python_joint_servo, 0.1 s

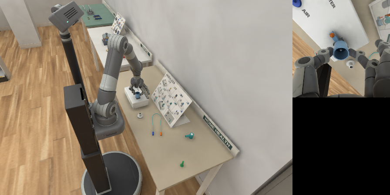R joints -43 26 3 120 -16 40 75, 388 323 138, 2 -2 -100, 82 -58 3, 35, tips 0 -31 175, 30 95 176, 0 27 177, -30 101 174. Torso joints 847. Base. Camera 0 -812 1169, 29 69 -67, 93 -36 3
arm.servo_j([-0.752, 0.448, 0.051, 2.087, -0.277, 0.706, 1.310])
arm.gripper.move(0.035)
arm.move_thumb(0.000, -0.031, 0.175)
arm.move_index(0.030, 0.095, 0.176)
arm.move_middle(0.000, 0.027, 0.177)
arm.move_ring(-0.030, 0.101, 0.174)
torso.move(0.847)
base.move(0.000, 0.000, 0.000)

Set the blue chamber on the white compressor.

arm.servo_j([-0.753, 0.452, 0.051, 2.086, -0.277, 0.704, 1.311])
arm.gripper.move(0.039)
arm.move_thumb(0.000, -0.034, 0.175)
arm.move_middle(0.000, 0.030, 0.177)
